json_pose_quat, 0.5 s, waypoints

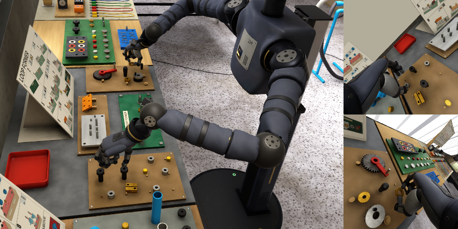R 487 -377 42, 1 0 -100, 63 -78 0, 12, tips 17 28 106, 17 68 107, 6 44 67, -10 40 59, -21 40 54. L 629 332 113, 0 0 -100, -98 18 0, 36, tips 15 -21 125, 24 -73 125, 6 -73 125, -10 -40 66, -21 -39 60. Base. Camera 685 1109 890, -21 -77 -60, -97 21 8
{"right": {"position": [0.487, -0.377, 0.042], "rotation": [0.000, 0.943, 0.333, 0.003], "gripper": 0.012, "thumb": [0.017, 0.028, 0.106], "index": [0.017, 0.068, 0.107], "middle": [0.006, 0.044, 0.067], "ring": [-0.010, 0.040, 0.059], "little": [-0.021, 0.040, 0.054]}, "left": {"position": [0.629, 0.332, 0.113], "rotation": [0.000, -0.639, 0.769, -0.001], "gripper": 0.036, "thumb": [0.015, -0.021, 0.125], "index": [0.024, -0.073, 0.125], "middle": [0.006, -0.073, 0.125], "ring": [-0.010, -0.040, 0.066], "little": [-0.021, -0.039, 0.060]}, "base": [0.000, 0.000, 0.000]}

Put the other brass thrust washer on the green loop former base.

{"right": {"position": [0.487, -0.262, 0.058], "rotation": [0.000, 0.941, 0.338, 0.002], "gripper": 0.000, "thumb": [0.017, 0.032, 0.105], "index": [0.017, 0.065, 0.106], "middle": [0.006, 0.045, 0.064], "ring": [-0.011, 0.042, 0.057], "little": [-0.021, 0.041, 0.053]}, "left": {"position": [0.630, 0.332, 0.112], "rotation": [-0.001, -0.636, 0.771, 0.003], "gripper": 0.037}, "base": [0.000, 0.000, 0.001]}
